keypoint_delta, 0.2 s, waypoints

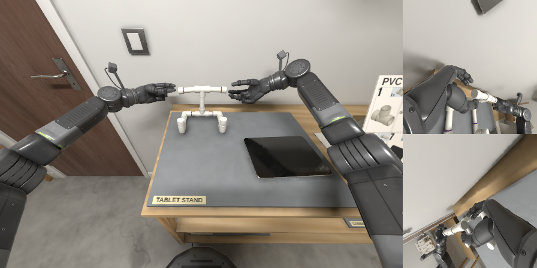R 132 263 530, -100 1 -1, 0 87 48, 44, tips 15 17 124, 24 76 125, 6 76 125, -10 40 66, -21 39 60. L -126 263 529, 100 0 1, 1 -27 -96, 43, tips 15 -18 124, 23 -76 125, 6 -76 125, -10 -40 66, -21 -40 59. Base. Head 0 35. Camera 410, 0 71 71, 100 0 0

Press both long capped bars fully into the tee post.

R498501499501503504501495500t500499500i500500500r500500500l500500500 L501501500501499499501500499t500500500m500500500l500500500 B500500500 E499501
